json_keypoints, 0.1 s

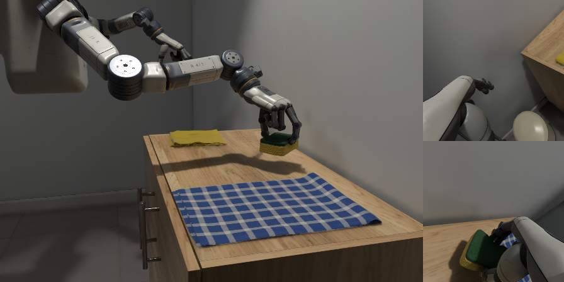R 567 -417 73, 12 -14 -98, 64 -74 18, 48, tips 15 15 125, 24 77 126, 7 78 126, -10 41 62, -22 40 56. L 407 212 197, 4 -1 -100, -98 20 -4, 96, tips 15 12 123, 24 -106 124, 7 -106 125, -9 -41 66, -21 -39 59. Camera 179 -1264 309, 24 94 -25, 97 -24 0
{"right": {"points": [552.6, -400.6, 191.3, 545.4, -391.5, 67.2, 589.1, -442.2, 79.6], "thumb": [14.9, 14.8, 124.8], "index": [24.0, 77.3, 125.6], "middle": [6.5, 78.4, 125.7], "ring": [-10.0, 40.9, 61.8], "little": [-21.6, 39.6, 56.0]}, "left": {"points": [402.6, 212.6, 317.2, 350.6, 223.6, 195.0, 464.1, 199.8, 199.7], "thumb": [14.6, 11.9, 122.7], "index": [23.7, -106.5, 123.7], "middle": [6.5, -106.3, 125.0], "ring": [-9.5, -40.5, 65.9], "little": [-21.4, -39.2, 59.4]}}

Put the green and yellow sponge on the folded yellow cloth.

{"right": {"points": [528.3, -356.3, 192.5, 524.5, -353.1, 69.7, 563.5, -387.7, 79.0], "thumb": [15.5, 19.9, 124.6], "index": [23.8, 74.7, 125.4], "middle": [6.5, 76.0, 125.4], "ring": [-10.0, 40.3, 63.2], "little": [-20.7, 39.8, 57.6]}, "left": {"points": [402.6, 212.5, 317.5, 350.6, 223.5, 195.2, 464.1, 199.7, 199.9], "thumb": [14.9, 12.6, 123.2], "little": [-21.1, -39.3, 59.1]}}
